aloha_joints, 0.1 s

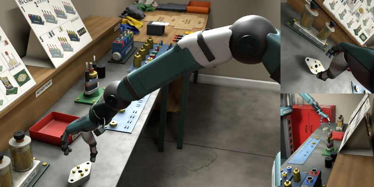R joints -86 56 72 14 0, 99 718 879, 0 1 -100, 7 100 1, 70, tips 15 5 124, 22 89 125, 4 90 125. Torso joints 637. Base. Camera -646 293 1472, 86 29 -42, 33 -94 3
[-1.496, 0.981, 1.260, 0.249, -0.002, 0.73, 0.015, 0.005, 0.124, 0.022, 0.089, 0.125, 0.004, 0.090, 0.125, 0.637, 0.000, 0.000, 0.000]

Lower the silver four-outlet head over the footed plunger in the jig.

[-1.506, 1.016, 1.260, 0.218, 0.001, 0.73, 0.015, 0.004, 0.124, 0.022, 0.089, 0.125, 0.004, 0.090, 0.125, 0.637, 0.000, 0.000, 0.000]
